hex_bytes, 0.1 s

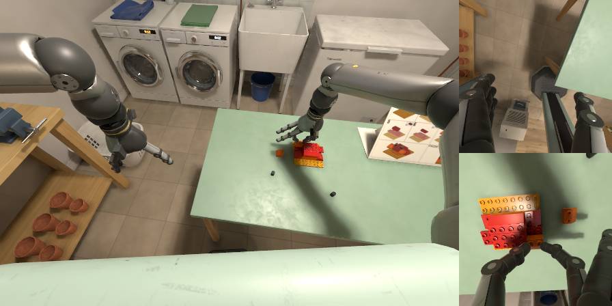R 316 632 495, -1 100 1, -99 -1 13, 15, tips 0 -17 145, 23 102 130, 0 15 146, -23 102 130. L -258 468 284, 0 100 0, 100 0 4, 126, tips 0 76 145, 23 -74 147, 0 -74 147, -23 -74 147. Base. Camera 1527, 0 83 56, 100 0 0

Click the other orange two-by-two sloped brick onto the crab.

7FA8007D0800800800E03800800800800800800800800800800800800800800800800800800000800800800800800800800800800800800800800800800
